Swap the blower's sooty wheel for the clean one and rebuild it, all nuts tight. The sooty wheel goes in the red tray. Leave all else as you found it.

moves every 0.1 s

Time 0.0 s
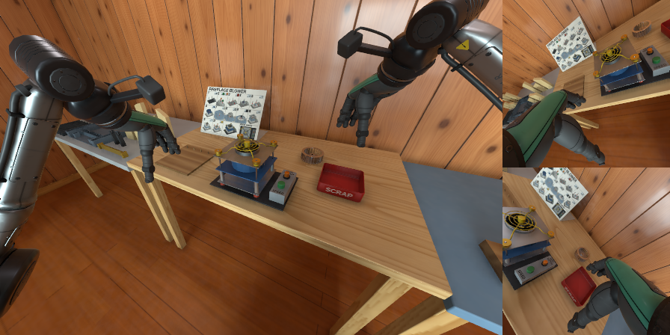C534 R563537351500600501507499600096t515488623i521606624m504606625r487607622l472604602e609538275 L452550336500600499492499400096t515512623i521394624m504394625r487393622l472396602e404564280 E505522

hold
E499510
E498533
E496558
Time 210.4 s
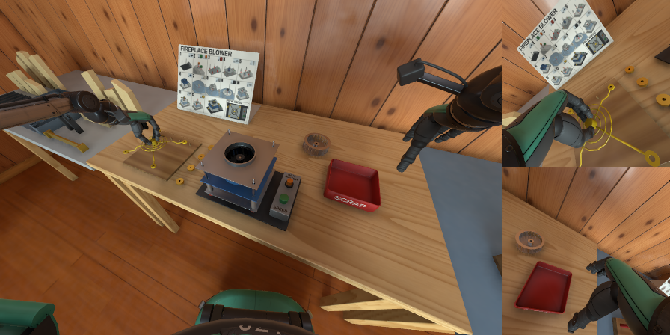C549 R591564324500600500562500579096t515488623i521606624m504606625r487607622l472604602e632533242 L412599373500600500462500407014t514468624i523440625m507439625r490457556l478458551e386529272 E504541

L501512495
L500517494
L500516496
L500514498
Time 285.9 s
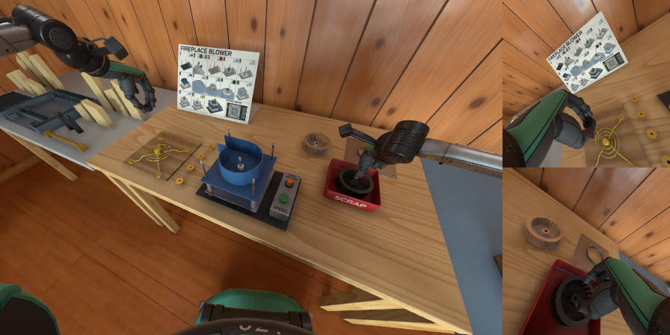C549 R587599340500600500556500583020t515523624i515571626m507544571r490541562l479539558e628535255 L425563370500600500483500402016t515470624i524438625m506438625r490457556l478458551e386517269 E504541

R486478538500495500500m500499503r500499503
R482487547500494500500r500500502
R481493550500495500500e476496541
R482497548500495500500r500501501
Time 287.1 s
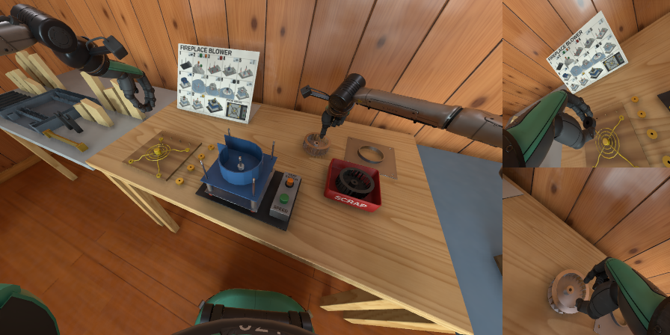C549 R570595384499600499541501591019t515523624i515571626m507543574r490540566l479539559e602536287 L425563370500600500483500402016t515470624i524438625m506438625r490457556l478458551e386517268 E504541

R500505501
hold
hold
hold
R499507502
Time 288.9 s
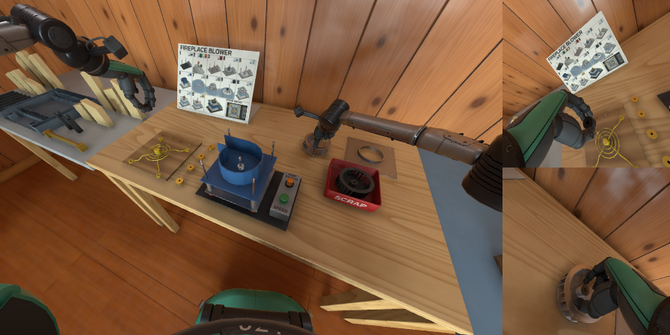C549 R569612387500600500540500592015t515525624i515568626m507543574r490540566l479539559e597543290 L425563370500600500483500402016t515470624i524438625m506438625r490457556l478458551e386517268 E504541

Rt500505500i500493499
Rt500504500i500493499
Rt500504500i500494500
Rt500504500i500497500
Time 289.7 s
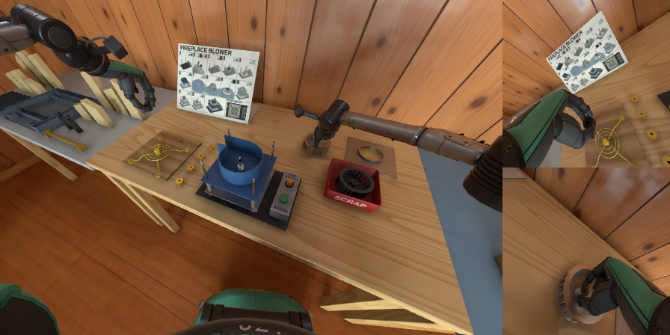C549 R569612387500600500540500592007t515530624i515561625m507543572r490540563l479539557e597543290 L425563370500600500483500402016t515470624i524438625m506438625r490457556l478458551e386517268 E504541

Ri501492498m500500497r500500497l501500497
Rm500500497r500500497
Rt501509498m500500497l500500498
R500499500m500500497r500500497l500500498
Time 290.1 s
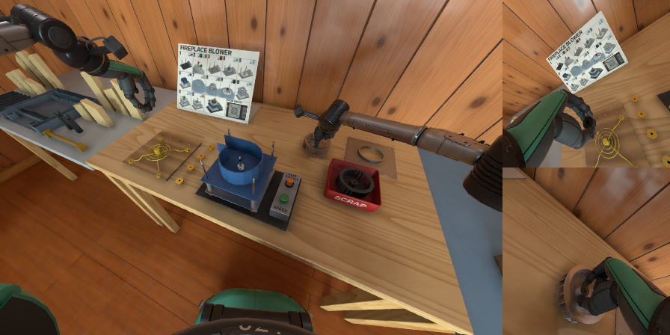C549 R569612387500600500540500592007t515530624i515561626m507544568r491540560l479539554e597543290 L425563370500600500483500402016t515470624i524438625m506438625r490457556l478458551e386517268 E504541

R500495500
R500491500m500500497r500501498l500501498
R500489500
R500489499
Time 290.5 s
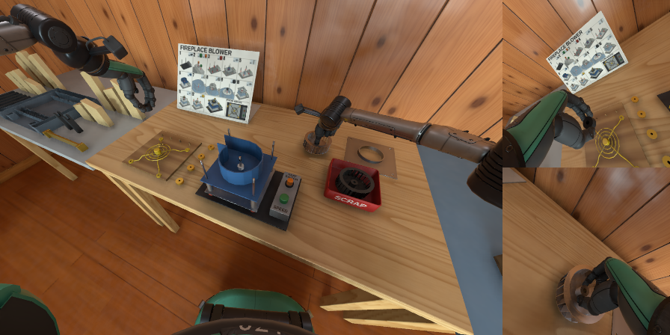C549 R569609387500600500540500592007t515530625i515561626m507544565r491541558l479540552e598542290 L425563370500600500483500402016t515470624i524438625m506438625r490457556l478458551e386517268 E504541

R500492499m500501498r499501499l500501499
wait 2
Rr500501499l500501500
R500498500
R500493500
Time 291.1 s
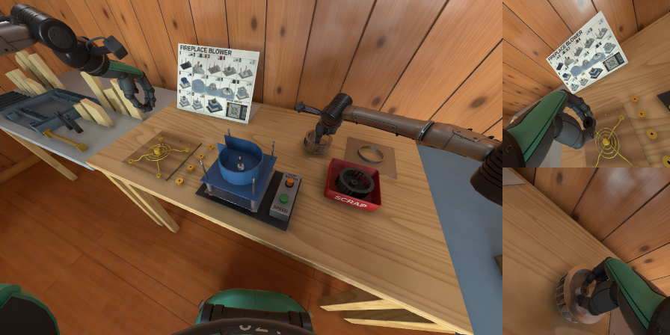C549 R569608387500600500540500592008t515530625i515561626m507545564r490542557l478542552e598541289 L425563370500600500483500402016t515470624i524438625m506438625r490457556l478458551e386517268 E504541

R500486500
R500478500
R500471500
R500464500
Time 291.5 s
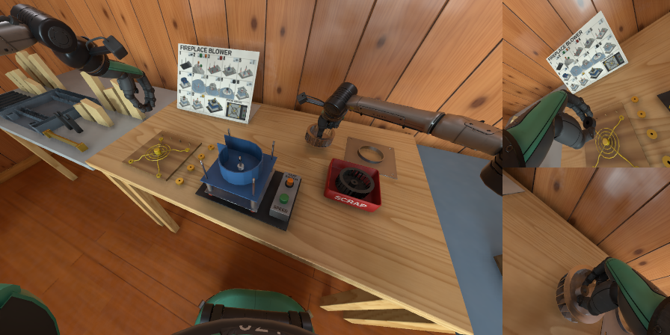C549 R569599387500600500540500592008t515530625i515561626m507545563r490542557l478542552e600538289 L425563370500600500483500402016t515470624i524438625m506438625r490457556l478458551e386517268 E504541

R500458500
R499452499
R495448497
R490449493499498500500
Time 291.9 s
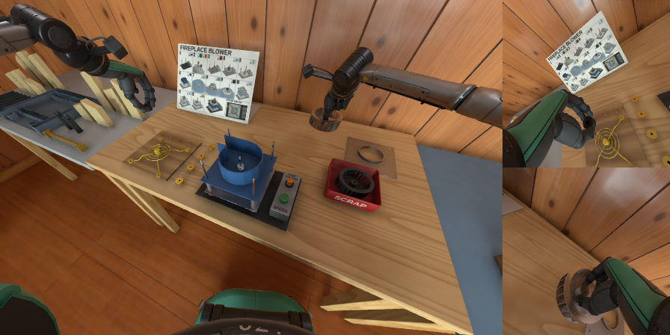C549 R568579386500600501540499592008t515530625i515561626m507545563r490542557l478542552e601530288 L425563370500600500483500402016t515470624i524438625m506438625r490457556l478458551e386517268 E504541

R483452489499496500500
R474460484500494500500
R465469479500492500500
R460482475499491500500
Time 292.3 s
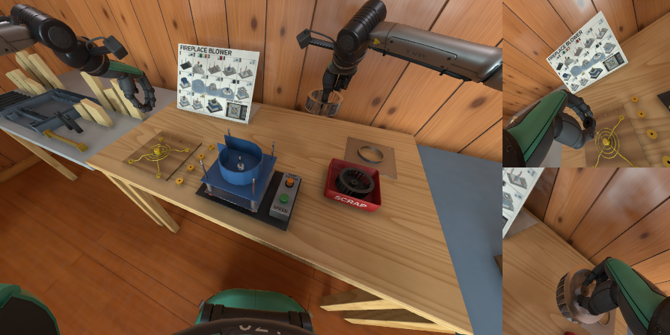C549 R560563381500600501533499594008t515530625i515561626m507545563r490542557l478542552e601523288 L425563370500600500483500402016t515470624i524438625m506438625r490457556l478458551e386517268 E504541

R456491473499490500500
R455497472500490500500
R455499472500490501500
R455500471499490501500e493496504
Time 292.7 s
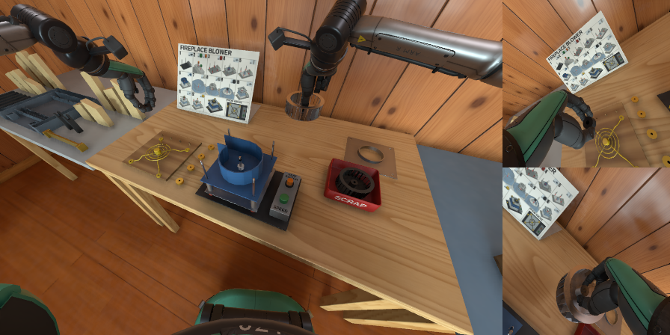C549 R541560369501600501519499598008t515530625i515561626m507545563r490542557l478542552e600522288 L425563370500600500483500402016t515470624i524438625m506438625r490457556l478458551e386517268 E504541

R454500471499490500500e489494506
R455499472500490500500
R455499472500490500500
R457500473499490500500
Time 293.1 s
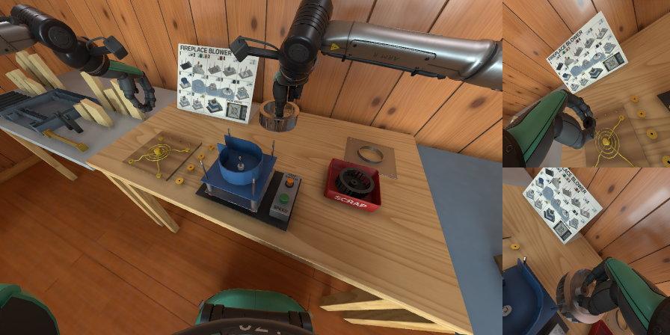C549 R519560355501600501502499600008t515530625i515561626m507545563r490542557l478542552e595520291 L425563370500600500483500402016t515470624i524438625m506438625r490457556l478458551e386517268 E504541

R459501475499490500500
R463502477500492501500
R467503479500493501500
R473506482500493500500
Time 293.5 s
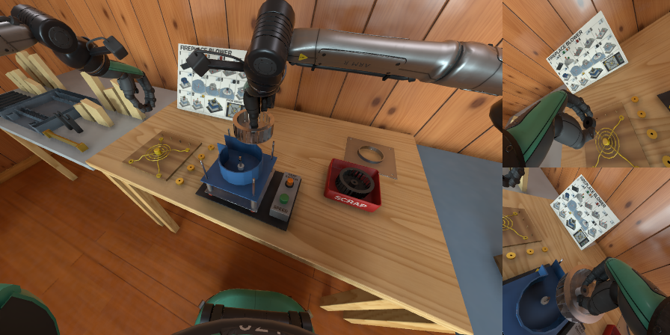C549 R503561345500600500490500599008t515530624i515561626m507545563r490542557l478542552e587519295 L425563370500600500483500402016t515470624i524438625m506438625r490457556l478458551e386517268 E504541

R477508485500494500500
R483511489 Li498511497m500508497
R489513493500498501500
R495513496
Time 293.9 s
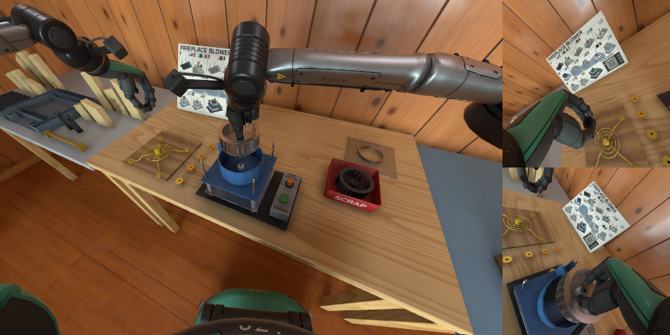C549 R496565340501600500484500599008t515530625i515561626m507545563r490542557l478542552e583521297 L425563370500600500483500402016t515470624i524438626m506438625r490457556l478458551e386517268 E504541

R499510498
R500505500
hold
hold
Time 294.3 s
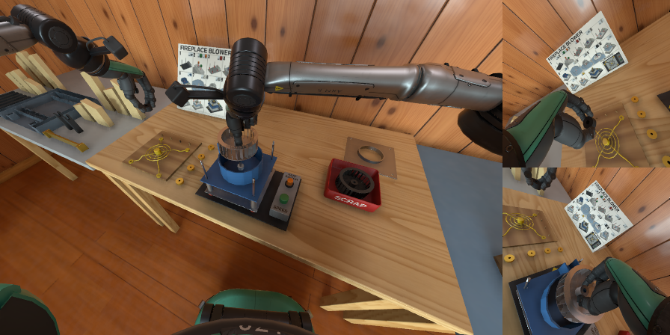C549 R495569340500600500483500599008t515530625i515561626m507545563r490542557l478542552e583522297 L425563370500600500483500402016t516470624i524438626m506438625r490457556l478458551e386517268 E504541

hold
R501504499
R501510499
R501515499
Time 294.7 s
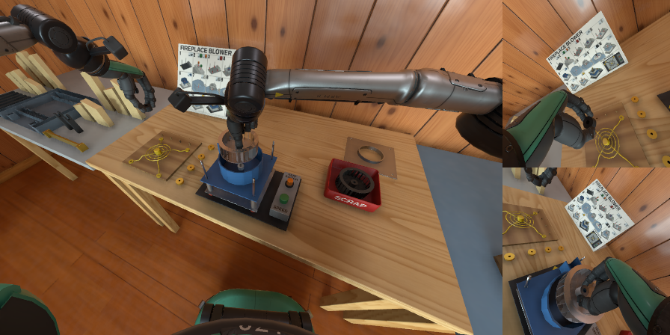C549 R495572339500600500483500599008t515530625i515561626m507545563r490542557l478542552e583523297 L425563370500600500483500402016t516470624i524438626m506438625r490457556l478458551e386517268 E504541

R500516500500499499500
R500515500
R500513499501500500500
R500509499
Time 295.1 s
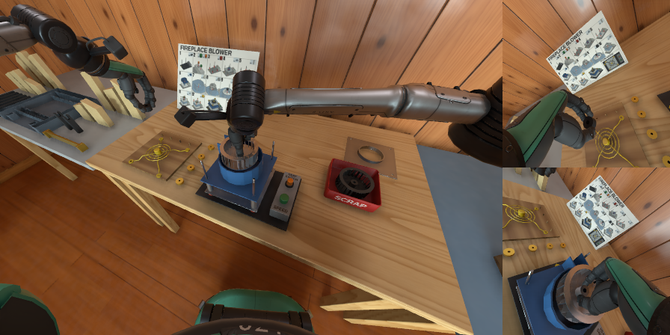C549 R495578339500600501483499599008t515530625i515561626m507545563r490542557l478542552e583526297 L425563370500600500483500402016t516470624i524438626m506438625r490457556l478458551e386517268 E504541

R501506499
hold
R500501500
hold
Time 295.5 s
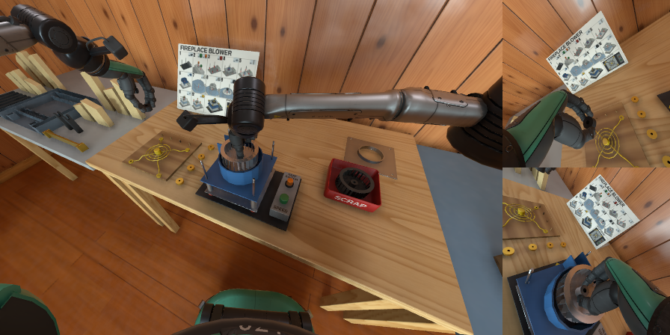C549 R495580339500600501483499599008t515530624i515561626m507545563r490542557l478542552e583527297 L425563370500600500483500402016t516470624i524438626m506438625r490457556l478458551e386517268 E504541

hold
R500505499
R500512499
R500516499
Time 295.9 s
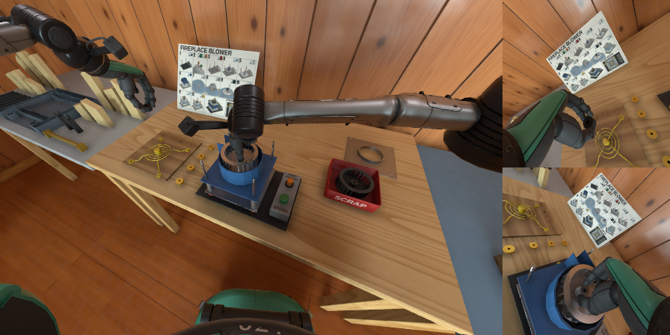C549 R495583339500600501483499599008t515530624i515561626m507545563r490542557l478542552e583528297 L425563370500600500483500402016t516470624i524438626m506438625r490457556l478458551e386517268 E504541

R500515500
R500512500
R500508500
hold
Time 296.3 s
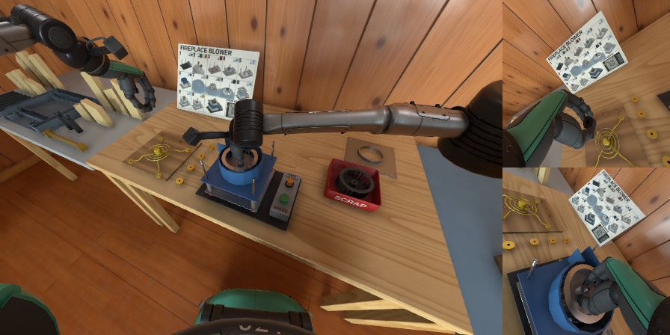C549 R495588339500600501483499599008t515530624i515561626m507545563r490542557l478542552e583530297 L425563370500600500483500402016t516470624i524438626m506438625r490457556l478458551e386517268 E504541

R501501499
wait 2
Rt501506498i501494498
R500500500t500502500i500498500
Rt500499500i500501500
Rt500499500i500501500
Rt500498500i500502500
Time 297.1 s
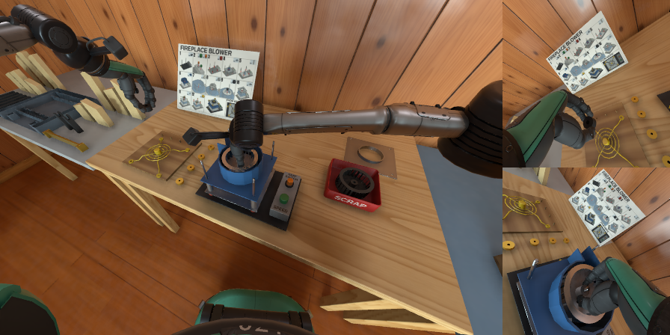C549 R495588339500600501483499599010t515529625i515563626m507545563r490542557l478542552e583531297 L425563370500600500483500402016t516470624i524438626m506438625r490457556l478458551e386517268 E504541

R500499500t500498500i500502500
R500493499t500495500i500506500m500500502r500499501l500499501
R500486500t500494500i500507500m500499505r500499504l501498503
R500478500t500496500m500499504l500499502
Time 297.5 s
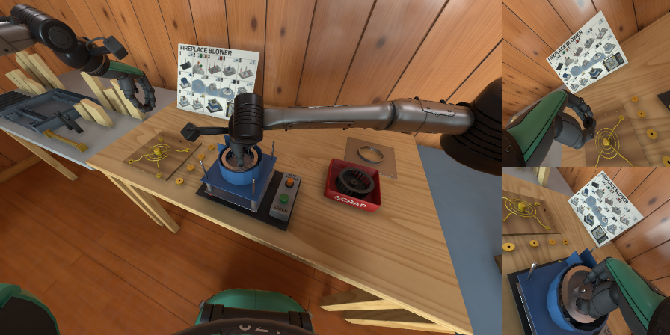C549 R495584339500600501483499599018t515523625i515569626m507544567r490541559l478540553e583529297 L425563370500600500483500402016t516470624i524438626m506438625r490457556l478458551e386517268 E504541

R500471500m499500506l501499505
R500464500m499500506r500498504
R503459499l500499504 L501499499
R516462497500504500500r500499503 L506499497500497500500
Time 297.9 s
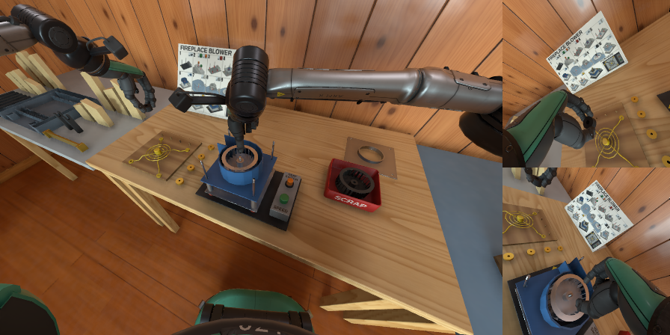C549 R496568339500600501484499599020t515523625i515571626m506544573r490539564l478539558e584523297 L426563370500600500483500401016t516470624i524438626m506438625r490457556l478458551e386517268 E504541

R532468494500508500500m500500502r500500502l500500502 L513499494500493500500e502494501
R544479493499511500500m500500501 L521499491500490500500e502492500
R551489492499512500500r500501502 L526498488500486500500e504491503
R553497491499513500500 L533499485499482500500e508488508
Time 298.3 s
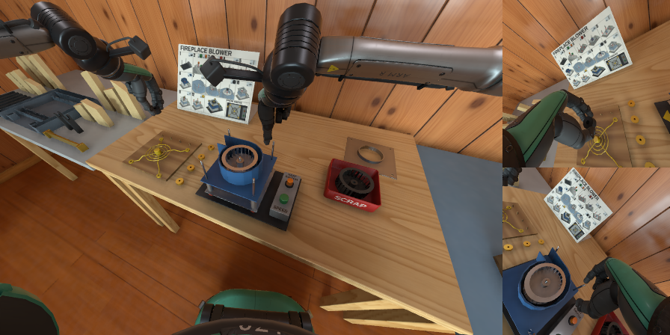C549 R515561336500600501500499600020t515523625i515571626m506543574r490540566l479539560e596519290 L435563366500600500501500400016t516470624i524438626m506438625r490457556l478458551e387514269 E504541

R553499490499513500500 L539499483500479500500
R553500491499513500500 L544499480500476499500
R553500491500514499500 L547499478500474499500
R553501491500514499500 L549499478499474499500e536475529
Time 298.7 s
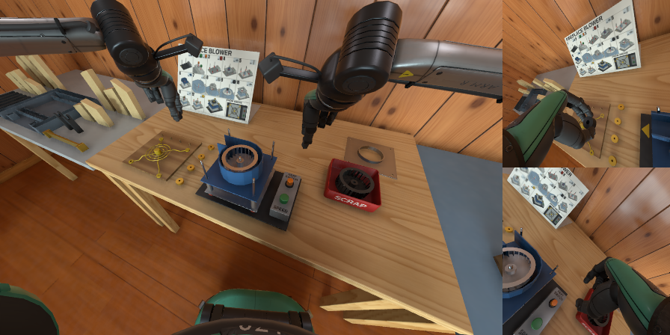C549 R538561332500600501520499598020t515523625i515571626m506543574r490540566l479539560e611520279 L454563357500600501537501407016t516470624i524438626m506438625r490457556l478458551e395507277 E504541

R554501491499513500500 L550499478499474500500e543474530
R554501491499513500500 L550499478499473500500e548478530
R553500491500513499500 L549501477499473499500e552483528
R550500491500513499500 L547501478499474499500
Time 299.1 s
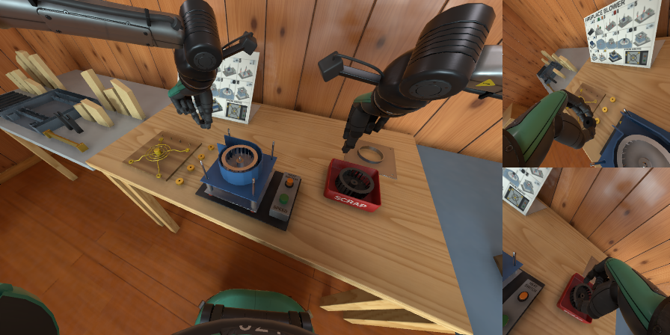C549 R561561329500600501538499592020t515523625i515571626m506543574r490540566l479539560e623523263 L475562348500600501570501428016t516470624i524438626m506438625r490457556l478458551e414497290 E504541

R547501491499512500500 L544503480499475499500i498512495m500507497
R542501492499511500500 L540506482499477500500
R538500494499510499500 L534510484499480500500
R534500495500509499500 L526515488499484499500e533505510
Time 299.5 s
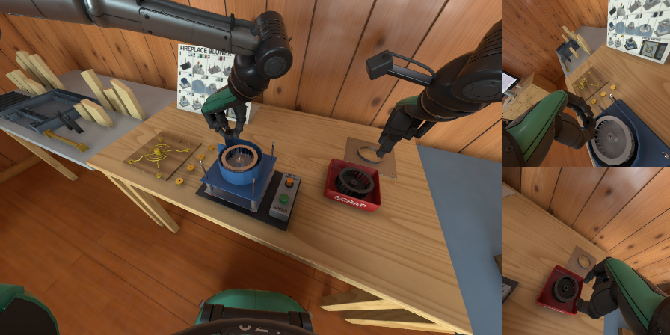C549 R577561326500600500551500586020t515523625i515571626m506543574r490540566l479539560e629526250 L489565341499600500588501452016t515470624i525439625m506438625r490457556l478458551e435497298 E504541

R529500495500508500500 L517519492500487499500
R524500495500506500500 L509520496500492500500
R520499496500505499500 L502519499500496500500
R515500497500504499500 L500515500500498499500
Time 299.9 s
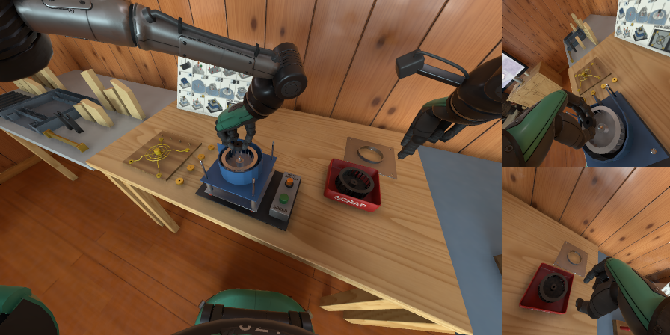C549 R589561324500600500560500580020t515523625i515571626m506543574r490540566l479539560e631527242 L494574339499600500593501464016t515470624i525439625m506438625r490457556l478458551e443501301 E504541

R511500498 L499511500500498499500
R506500499500501500500
L500501500
hold
hold
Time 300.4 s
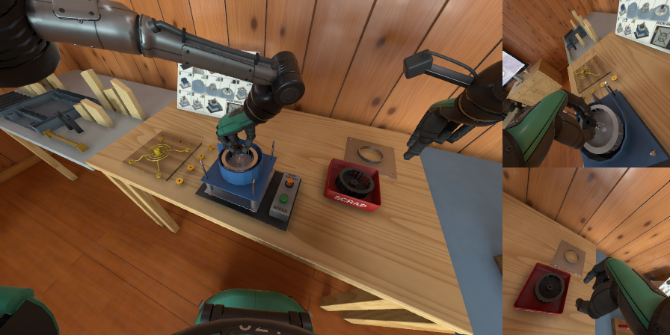C549 R591562324500600500561500579020t515523625i515571626m506543574r490540566l479539560e632528240 L494576339500600500594500466016t515470624i525439625m506438625r490457556l478458551e443502302 E504541

L500505500t503482494i497511496
L500510500
L500513500
L500513500
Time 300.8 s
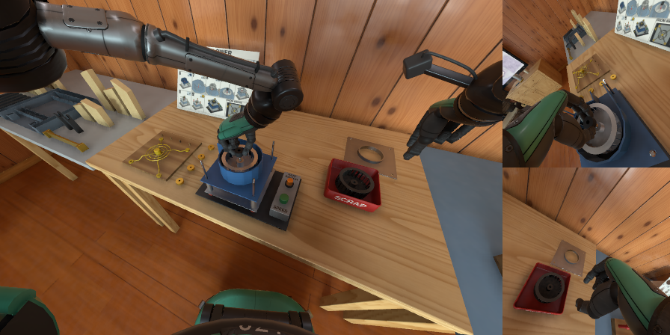C549 R591562324500600500561500579020t515523625i515571626m506543574r490540566l479539560e632528240 L494580339500600500594500466016t516470624i525439625m506438625r490457556l478458551e443504303 E504541

L500511500
L500507500
L500503500
hold
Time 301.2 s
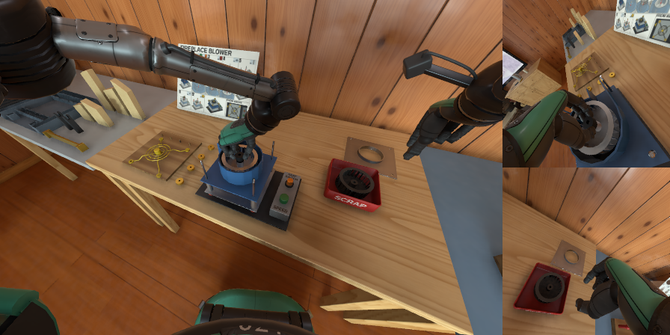C549 R591562324500600500561500579020t515523625i515571626m506543574r490540566l479539560e632528240 L494583339500600500594500466016t516470624i525439625m506438625r490457556l478458551e444506303 E504541

hold
L500500500
L500501500
L500502500
L500502500500501500500
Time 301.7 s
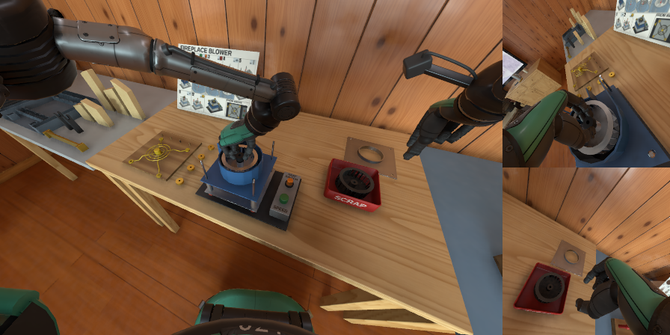C549 R591562324500600500561500579020t515523625i515571626m506543574r490540566l479539560e632528241 L495584339500600500594500466016t516470624i525439625m506438625r490457556l478458551e444506304 E504541

L500501500500508500500e498495498
L500500501500517500500
L500500501500533500500
L500500501500548500500e468491491
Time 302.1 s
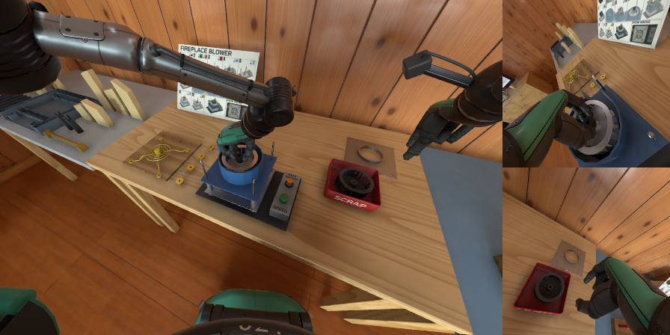C549 R591562324500600500561500579020t515523625i515571626m506543574r490540566l479539560e632528241 L495584339500600500586500449016t516470624i525439625m506438625r490457556l478458551e440504302 E504541

L500500501500555500500
L500500501501556500500e455495484
L500500501501556500500
L500500501501555501500e453504480
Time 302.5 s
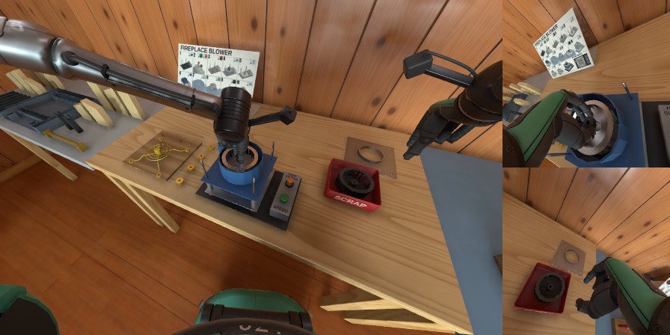C549 R591561324500600500561500579020t515523625i515571626m506543574r490540566l479539560e632528241 L495584339500600500511500401016t516470624i525439625m506439625r490457556l478458551e421502296 E504541

L500500501501553501500
L500500500500550500500
L500500500500544500500e477507487
L500500501500538500500
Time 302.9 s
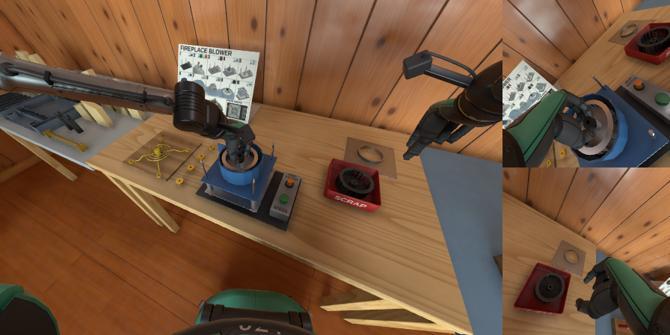C549 R591562324500600500561500579020t515523625i515571626m506543574r490540566l479539560e632528240 L495585339499600500447500415016t517470624i525439625m506439625r490457556l478458551e407505289 E504541

L500499501500534500500e489513497
L500500501500534500500e486529501
L499500501500536500500t500482494m500505498
L499500501500537500500
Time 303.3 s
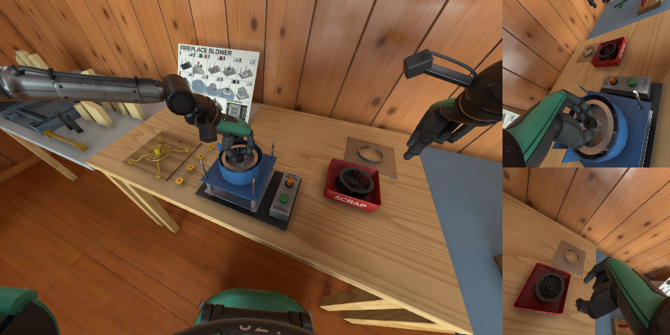C549 R591561324500600500561500579020t515523625i515571626m506543574r490540566l479539560e632528240 L495584339499600500409500460016t517470624i525439625m506439625r490457556l478458551e403514289 E504541

L500500501500540500500
L500501501500545501500
L500501501500550501500e527518522
L500501501499554501500
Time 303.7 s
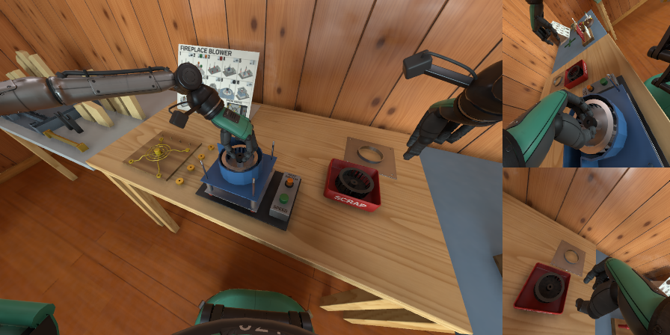C549 R591562324500600500561500579020t515523625i515571626m506543574r490540566l479539560e632528241 L495584339500600501403500524016t517469624i525438625m506438625r490457556l478458551e409524296 E504541

L500501501499556501500e545509525
L500501500500557501500
L500501500500557502500t499484495m500507498
L500501500500557502500e553501515
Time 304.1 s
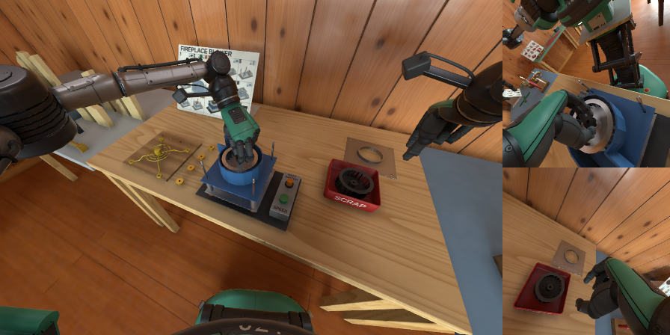C549 R591562324500600500561500579020t515523625i515571626m506543574r490540566l479539560e632528241 L495585339501600501453500588016t517469624i525438625m506438625r490457556l478458551e428528305 E504541

L500501500500549502500
L500501500500528502500
L500501500500510502500
hold
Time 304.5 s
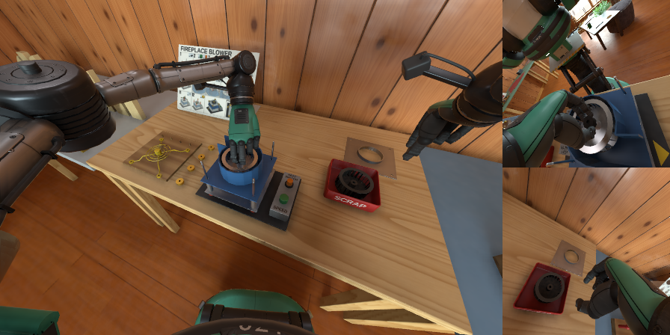C549 R591562324500600500561500579020t515523625i515571626m506543574r490540566l479539560e632528241 L495585339501600500496500600016t516469624i525438625m506438625r490457556l478458551e439528308 E504541

hold
Lt499489497i498508498m500504498
Lt500497500i499502500m500501500
L499501501500499501500t500501500i500499500m500499500
L500501501500496501500t500501500i500499500m500499500
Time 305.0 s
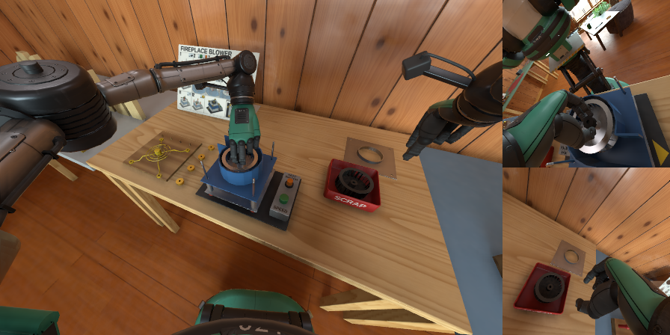C549 R591562324500600500561500579020t515523625i515571626m506543574r490540566l479539560e632528241 L495584339501600500497500600018t516470624i525437626m506437626r490457556l478458551e440528308 E504541

L500501500500490501500t500502500i500498500m500498500
L499501500500482501500t500503500i500498500m500498500
L499500500500467500500t500506500i499494500m500492500r500501502l500501501e472498495
L499499500500453500500t499505500i499493499r500502506l501502505
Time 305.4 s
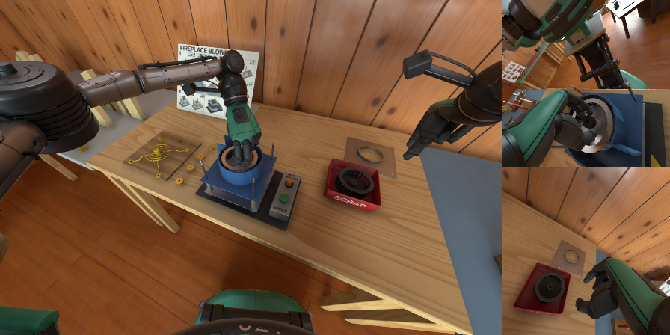C549 R591562324500600500561500579020t515523625i515571626m506543574r490540566l479539560e632528240 L495585339500600500459500591028t516475624i525432626m506431626r490458557l478458552e433528306 E504541

L499499500500445499500i499495500m500496500r500501504l500501503e450496484
L499498500500444499500i499499500r500502504l501502505
L499498499500444499500r500501505l501501504e453492476
L499499499500445498500
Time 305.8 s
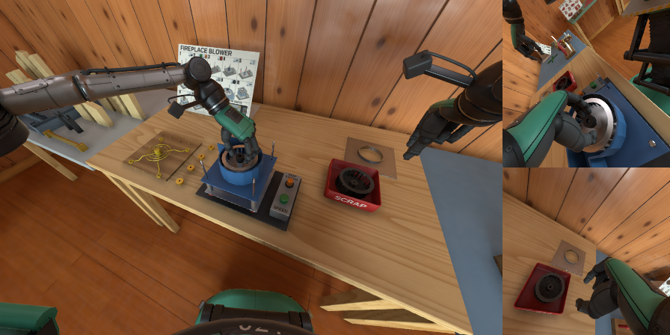C549 R591562324500600500561500579020t515523625i515571626m506543574r490540566l479539560e632528240 L495585340499600500405499532033t515477624i524429625m506429626r490460563l479461558e413526298 E504541

L500498499500449498500r500499503e467483476
L500499499500453499500r500500502l500500501e480474481
L500499499500457499500r500500501l500500501
L501499499501462499500e498469489
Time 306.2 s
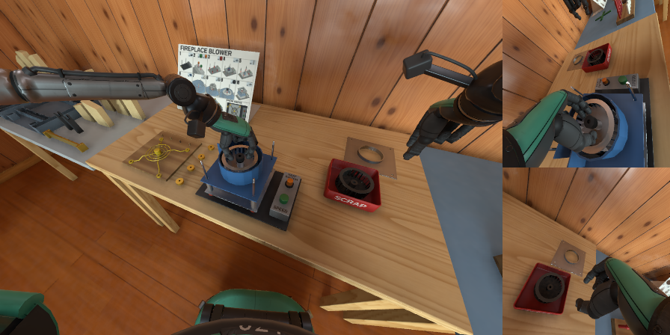C549 R591562324500600500561500579020t515523625i515571626m506543574r490540566l479539560e632528240 L495585339499600499404499471033t515477624i524429625m506429626r490460566l479461559e403516290 E504541

L500499499500465499500
L500499499500466500500e501489497
L501500498500465500500e499507502
L500501500500462500500e500516507
